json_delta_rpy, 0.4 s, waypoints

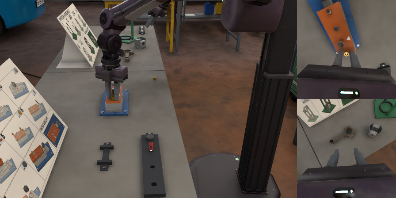R 463 -370 200, 51 -19 -84, -34 -94 0, 45. L 563 266 74, 0 0 -100, -94 34 1, 21. Base. Camera 369 1248 576, 5 -89 -46, -100 -6 0

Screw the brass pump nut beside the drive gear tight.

{"right": {"rotation": {"roll": -0.1, "pitch": 0.0, "yaw": 0.0}}, "left": {"position": {"x": 0.4, "y": 0.3, "z": 0.0}, "rotation": {"roll": 0.1, "pitch": 0.1, "yaw": 39.8}}}
